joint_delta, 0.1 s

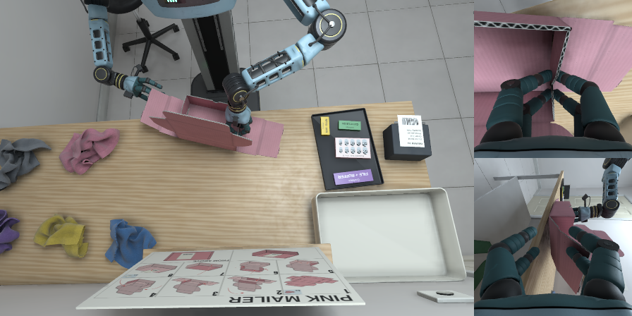R joints -44 32 11 111 121 -65 -107, 284 -186 851, 34 92 -17, 6 16 98, 46, tips 18 -31 131, 19 31 131, -19 30 131, -19 -31 131. L joints 65 43 -86 110 58 -77 -33, 453 124 851, 20 -4 -98, 22 98 0, 0, tips 18 5 129, 19 -7 126, -19 -7 131, -19 5 129. Torso joints 711. Base. Camera 830 186 1793, -27 -7 -96, 3 100 -9

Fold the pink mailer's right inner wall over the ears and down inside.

R604575445499500451568501i500500500m500502501r500500500 L495498495494496506498500t501473481i501532476m501542461r501461466 B500500500
